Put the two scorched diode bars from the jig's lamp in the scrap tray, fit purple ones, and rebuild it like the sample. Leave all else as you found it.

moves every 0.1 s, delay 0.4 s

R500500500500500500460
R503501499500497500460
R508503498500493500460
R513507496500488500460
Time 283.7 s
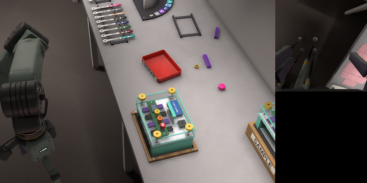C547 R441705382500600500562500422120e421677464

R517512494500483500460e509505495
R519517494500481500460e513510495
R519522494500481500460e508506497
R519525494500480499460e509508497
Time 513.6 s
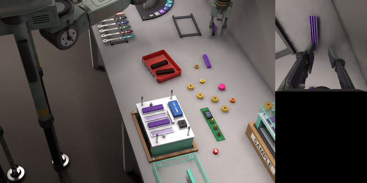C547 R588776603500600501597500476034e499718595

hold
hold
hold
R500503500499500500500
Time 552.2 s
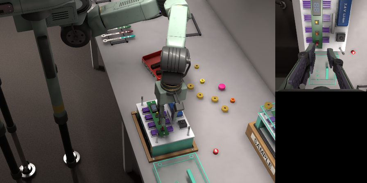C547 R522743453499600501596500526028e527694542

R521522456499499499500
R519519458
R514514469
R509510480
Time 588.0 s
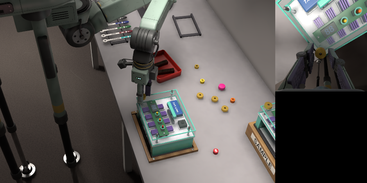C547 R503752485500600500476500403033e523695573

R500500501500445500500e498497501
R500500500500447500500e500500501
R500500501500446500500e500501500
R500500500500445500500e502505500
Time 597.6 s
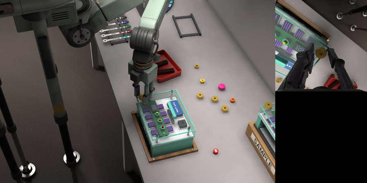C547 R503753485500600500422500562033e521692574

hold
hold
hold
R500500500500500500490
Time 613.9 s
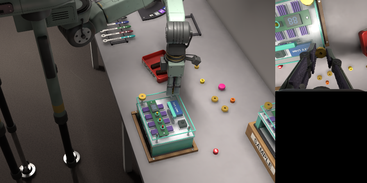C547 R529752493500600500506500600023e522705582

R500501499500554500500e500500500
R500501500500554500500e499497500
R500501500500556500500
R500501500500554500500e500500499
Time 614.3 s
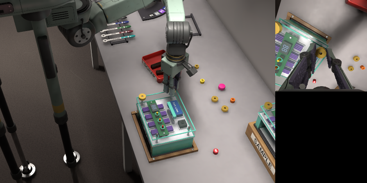C547 R529752493500600500577500564023e522705582

R500501499500555500500e500499499
R500501499500554500500e501502499
R500501500500554500500e499497500
R499501500500554500500
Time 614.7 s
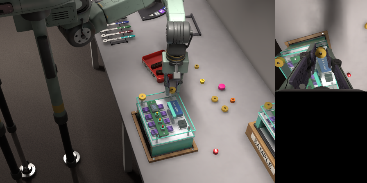C547 R530752493500600500599500489023e523706582

R499501500500554500500e500500500
R499501500500554500500e500499499
R499501500500554500500
R499501500500554500500e500500500
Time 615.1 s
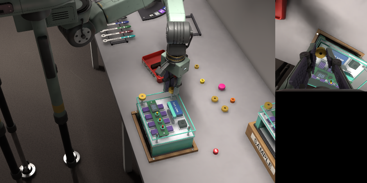C547 R529752492500600500561500421023e522705582

R499501500500555500500e499497500
R500501500500554500500e501503499
R500501500500554500500e500500500
R500501500500551500500
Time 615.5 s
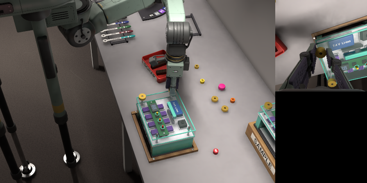C547 R529752492500600500485500401023e523706581

R500501500500532500500e501504500
hold
R500501500500502500500
hold
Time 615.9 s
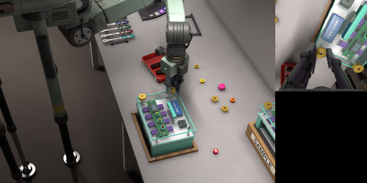C547 R529752492500600500419500441023e523706581

R500501500500500500510
hold
hold
hold
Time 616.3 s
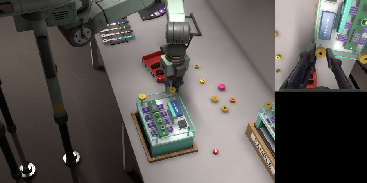C547 R529752492500600500409500459023e523706581

R500499500500496500500
R500499500500477500500
R500500500500457500500
R500500500500447500500
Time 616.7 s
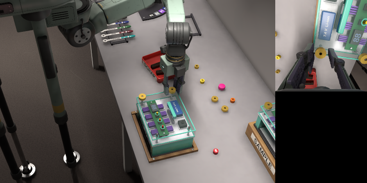C547 R529752492500600500409500459033e523707581

R501500500500447500500
R501500500500445500500
R500500500500446500500
R500499500500447500500e495488501
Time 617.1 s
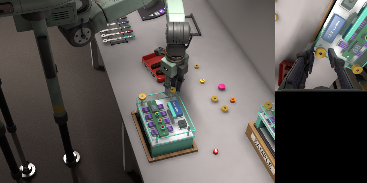C547 R529752492500600500434500425033e522704582

R500500500500446500500e498495501
R501500500500445500500e498496501
R501500500500445500500e500501501
R500500500500446500500e500501501
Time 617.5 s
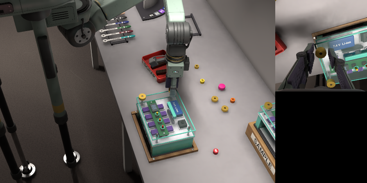C547 R529752492500600500508500400033e519696582

R500500500500446500500e501503500
R500500500500446499500
R500500500500446499500e500501500
R500499501500446500500e500501501
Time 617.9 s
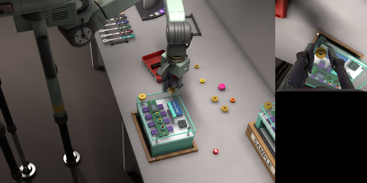C547 R529752492500600500578500438033e519694582

R500500500500445500500e502505502
R500500500500446500500e500499500
R499500500500446500500e500500500
R500500501500446500500e500500500
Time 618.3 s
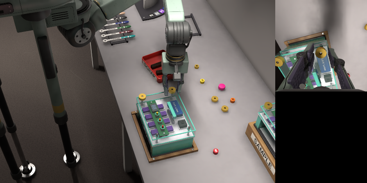C547 R529752493500600500599500513033e518694582

R500500500500445500500e499497500
R500500500500446500500e500500500
R499500500500446500500e500500500
R499500500500446500500e501503500
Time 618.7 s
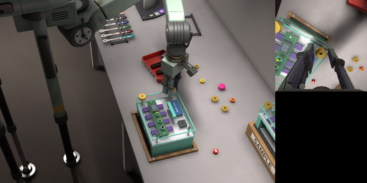C547 R529752493500600500568500574033e518694582

R500500500500445500500e498496501
R500500499500446500500e501502500
R500499500500450500500e500500499
R500500500500468500500
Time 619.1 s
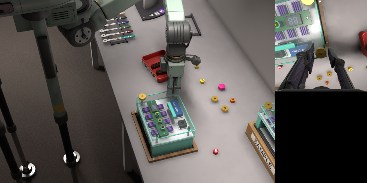C547 R529752493500600500484500599033e518694582

hold
R500500500500498500500
R500500500500500500484
hold
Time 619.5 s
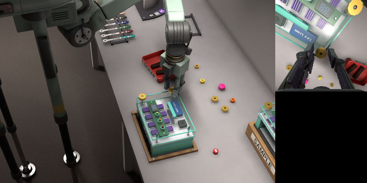C547 R529752493500600500421500561033e518694582

hold
hold
hold
hold
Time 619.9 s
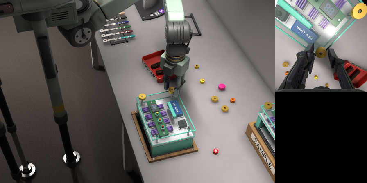C547 R529752493500600500418500558031e518693582

hold
R500500500500500500490
R500500500500504500500
R500500500500523500500
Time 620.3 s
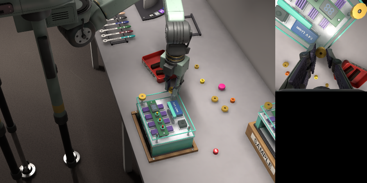C547 R529752493500600500418500558024e518693582

R500500500500543500500
R500500500500553500500e509522499
R500500500500554500500
R500500500500554500500
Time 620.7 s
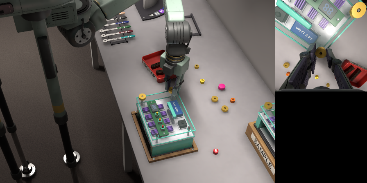C547 R529752493500600500422500563023e518693582

R500500500500555500500
R500500500500554500500e503510498
R500500500500555500500e501503498
R500500500500555500500
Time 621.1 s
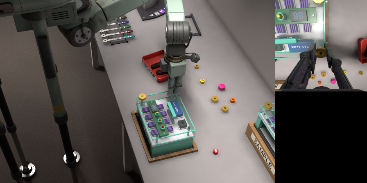C547 R529752493500600500488500599023e521701582

R500500500500554500500e499497500
R500500500500556500500
R500500500500555500500e499496500
R500500500500555500500e499495499
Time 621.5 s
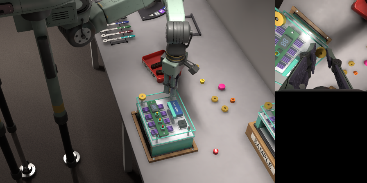C547 R529752493500600500563500578023e522705582

R500500500500556500500
R500500500500556500500e500499499
R500500499500556500500
R500500499500555500500e501502499
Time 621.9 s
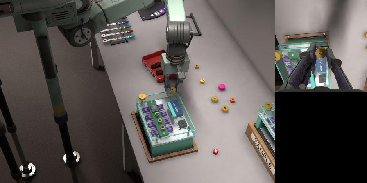C547 R529752493500600500600500508023e522706582

R500500500500555500500e499497500
R500500500500555500500
R500500500500554500500e500499500
R500500500500555500500e499496500
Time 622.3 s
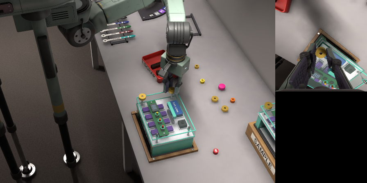C547 R529752492500600500573500432023e523706581

R500500500500555500500
R500500500500555500500e500500500
R500500500500555500500e499497501
R500500500500556500500
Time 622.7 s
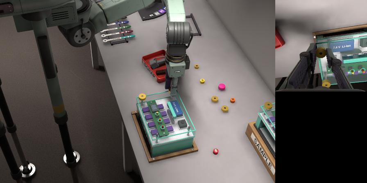C547 R529752492500600500501500400023e523706581

R500500500500551500500
R500500500500531500500
R500500500500513500500
hold
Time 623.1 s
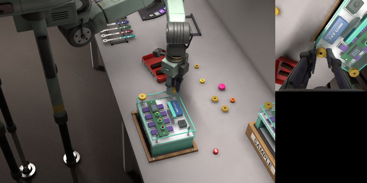C547 R529752492500600500428500431023e523705581

hold
R500500500500499500510
hold
hold
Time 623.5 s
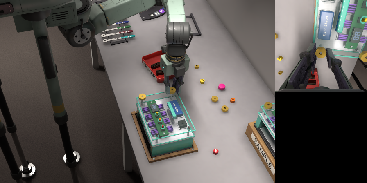C547 R529752493500600500407500464023e524709581

hold
R500500500500497500500
R500500500500478500500
R500500500500457500500
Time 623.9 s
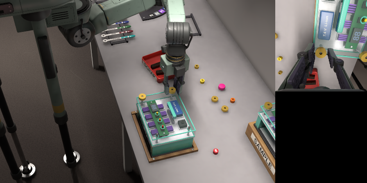C547 R529752492500600500407500463033e524709581

R500500500500447500500
R500500500500446500500
R500500499500447500500
R500500499500445500500
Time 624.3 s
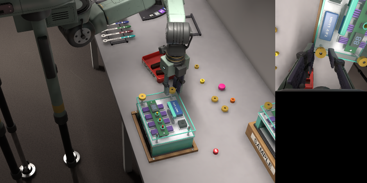C547 R529752493500600500417500444033e523708581

R500500500500445500500
R501500501499446499500
R501500501499445500500e496492502
R500500500500445500500e499497500
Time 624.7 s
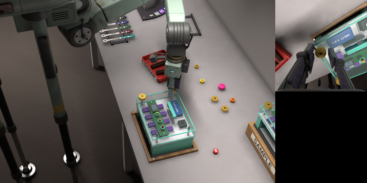C547 R529752492500600500483500402033e521701581

R500500499500447500500e500499499
R500500500500446500500e499499500
R500499501500445500500e501503501
R500500501500445500500e501502500
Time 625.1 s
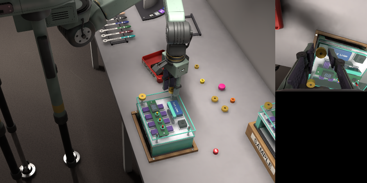C547 R529752493500600500560500420033e519695582

R500500500500446500500e499497500
R500500500500446500500e500500500
R500500500500445500500e500500500
R500500500500445500500e501503500
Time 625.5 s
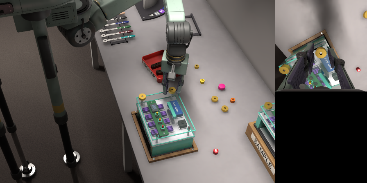C547 R529752493500600500599500487033e519695582

R500500500500446500500
R500500500500446500500e500501500
R500500501500445500500e500500500
R500500500500446500500e501502500
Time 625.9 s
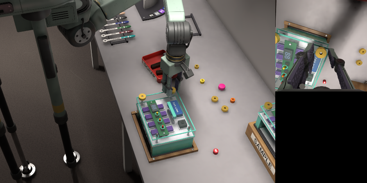C547 R529752493500600500578500563033e519694582

R499500500500446500500e500499498
R499500500500446500500e501502499
R500500500500446500500e500500499
R500500500500449500500
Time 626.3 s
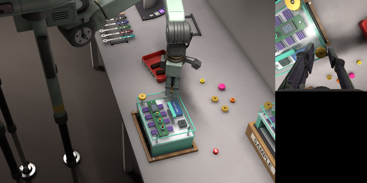C547 R530752493500600500509500600033e518694583

R500500500500468500500
hold
hold
R500500500500500500484
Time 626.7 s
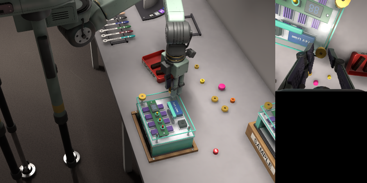C547 R529752493500600500435500576033e518694582

R500500500
hold
hold
hold
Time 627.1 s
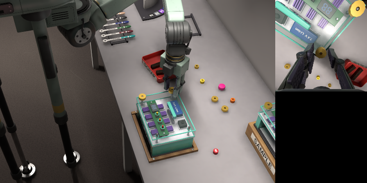C547 R529752493500600500422500562033e517691582

hold
hold
R500500500500500500490
R500500500500504500500
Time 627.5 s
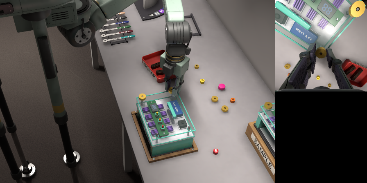C547 R529752493500600500422500562024e517691582

R500500501500522500500e505512500
R500500501500542500500
R500500501500552500500
R500500500500554500500
